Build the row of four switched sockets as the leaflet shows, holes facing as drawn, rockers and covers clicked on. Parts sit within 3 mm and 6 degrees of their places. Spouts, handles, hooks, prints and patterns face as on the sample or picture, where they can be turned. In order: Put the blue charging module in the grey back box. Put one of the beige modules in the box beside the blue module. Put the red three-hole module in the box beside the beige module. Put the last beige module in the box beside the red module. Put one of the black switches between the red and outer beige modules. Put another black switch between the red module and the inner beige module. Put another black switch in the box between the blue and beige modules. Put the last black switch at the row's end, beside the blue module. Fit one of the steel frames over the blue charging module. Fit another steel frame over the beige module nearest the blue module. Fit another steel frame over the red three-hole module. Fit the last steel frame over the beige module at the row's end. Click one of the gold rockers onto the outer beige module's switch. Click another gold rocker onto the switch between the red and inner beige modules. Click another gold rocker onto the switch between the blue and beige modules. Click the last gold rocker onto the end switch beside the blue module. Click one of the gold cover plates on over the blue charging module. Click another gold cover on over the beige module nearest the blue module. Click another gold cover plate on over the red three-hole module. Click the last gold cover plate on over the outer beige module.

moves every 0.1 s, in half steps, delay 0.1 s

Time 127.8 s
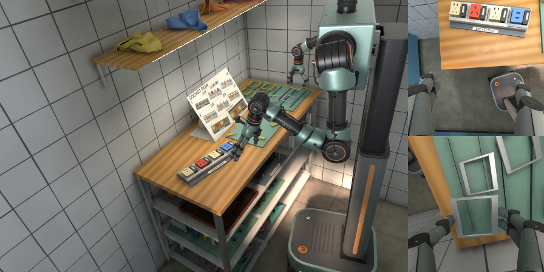C534 R619731705499600501434499575075t500453646i512545646m488546647e669631657 L516698510473596511568511573126t500575645i512426647m488426647e596678472

hold
hold
B501502504
B503508516
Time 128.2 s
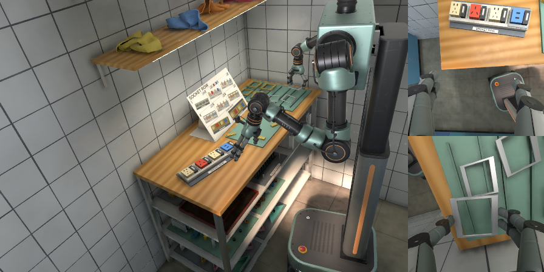C534 R618731704499600501435499576075t500453646i512545646m488546647e669630658 L516698510473596511568511573126t500575645i512426647m488426647e596678472

R500496496 B507516533
B510524549
B512530560
B513534568
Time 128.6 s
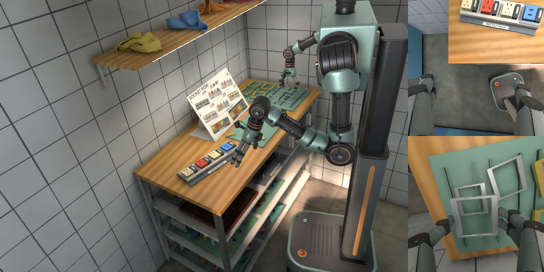C534 R600731698498600500428499570075t500453646i512545646m488546647e654630656 L515698496471595508561511578126t500575645i512426647m488426647e596678464

B513534568
B512532564
B510526553
B508520541
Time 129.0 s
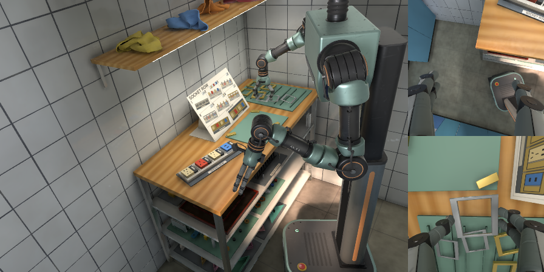C534 R557730677499600501416499554075t500453646i512545646m488546647e619630647 L512699462471596503545511589126t500575645i512426647m488426647e600678448

B504511523
hold
hold
hold
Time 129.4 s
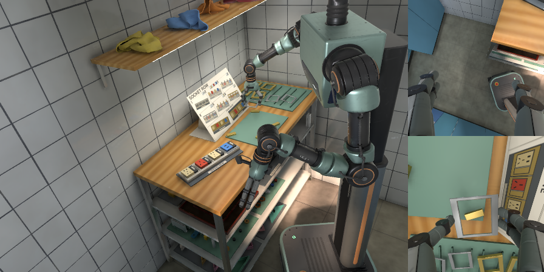C534 R541730666499600501412499547075t500453646i512545646m488546647e605630642 L514698448470596501537510592126t500575645i512426647m488426647e603678441

hold
hold
hold
hold
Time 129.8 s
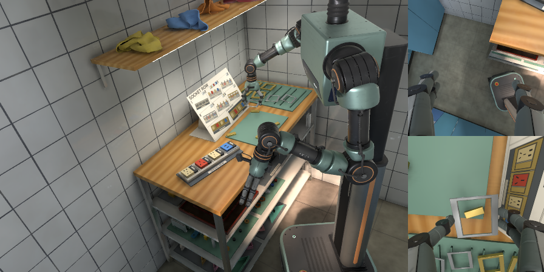C534 R542731667499600500412499548075t500453646i512545646m488546647e606630642 L515698450470595501537511592126t500575645i512426647m488426647e602678442

hold
hold
hold
R494498485
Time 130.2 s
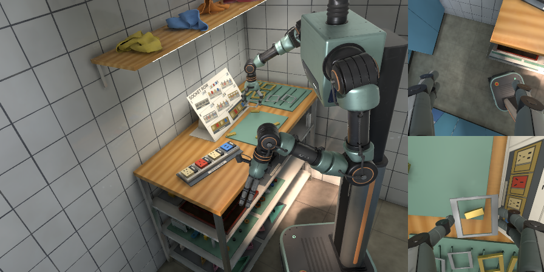C534 R542731667499600500412499548075t500453646i512545646m488546647e606630642 L514698449470596501537511592126t500575645i512426647m488426647e602678442

R483496468
R469496444500504500500
R460496426500506500500
R450498412500508500500
